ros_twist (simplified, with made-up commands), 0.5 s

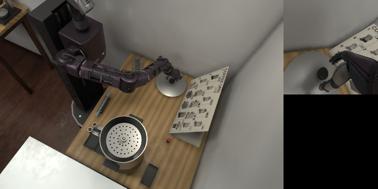R 511 225 76, 0 0 -100, 81 59 -1, 64, tips 12 1 105, 20 77 105, 6 78 105, -9 34 56, -18 33 50. Base. Camera 653 -499 1152, -20 42 -88, 85 52 5

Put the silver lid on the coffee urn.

twist: {linear: {x: 0.000, y: 0.002, z: -0.002}, angular: {x: 0.00, y: 0.00, z: 0.00}}
gripper: {position: 0.064}
thumb: {thumb_x: 0.000, thumb_y: 0.000, thumb_z: 0.000}
index: {index_x: 0.000, index_y: 0.000, index_z: 0.000}
middle: {middle_x: 0.000, middle_y: 0.000, middle_z: 0.000}
ring: {ring_x: 0.000, ring_y: 0.000, ring_z: 0.000}
little: {little_x: 0.000, little_y: 0.000, little_z: 0.000}
cmd_vel: {linear: {x: 0.000, y: 0.000}, angular: {z: 0.000}}
